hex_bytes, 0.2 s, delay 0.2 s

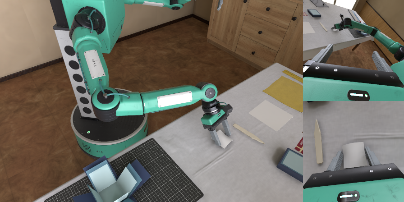R 280 744 573, 39 82 -41, -72 0 -69, 63. L 263 405 1113, -27 35 -90, -92 -36 14, 110. Camera 1514, -1 68 73, 100 1 0

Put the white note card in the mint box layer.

84D8C07317F17FB8166F2800800800800800800000
